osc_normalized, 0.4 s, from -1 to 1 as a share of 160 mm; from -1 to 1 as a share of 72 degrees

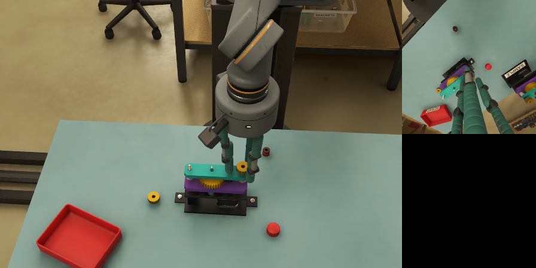R 600 -28 120, -1 1 -100, -6 100 1, 35. Base. Camera 1155 -46 857, -65 -7 -76, -8 100 -2

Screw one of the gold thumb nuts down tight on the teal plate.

[0.001, 0.003, 0.000, 0.001, 0.000, 0.639, 0.45, 0.000, 0.000, 0.000]
